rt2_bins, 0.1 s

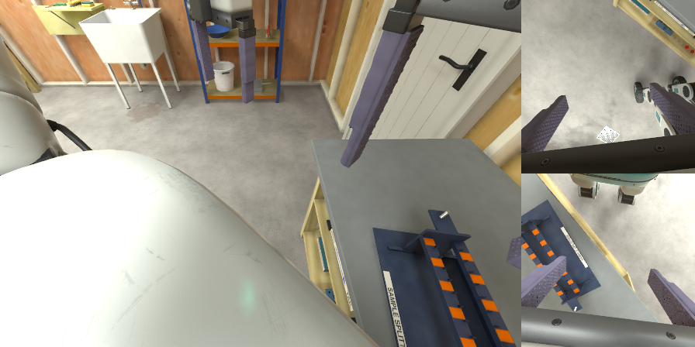R 303 35 394, 0 0 -100, 0 100 0, 128. L 386 434 325, 0 0 -100, 0 -100 0, 128. Base. Head 46 48. Camera 125 56 540, 46 48 -75, 72 -69 0

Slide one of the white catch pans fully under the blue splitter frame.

0 128 128 128 128 128 128 0 128 128 128 128 128 128 0 128 128 117 128 128
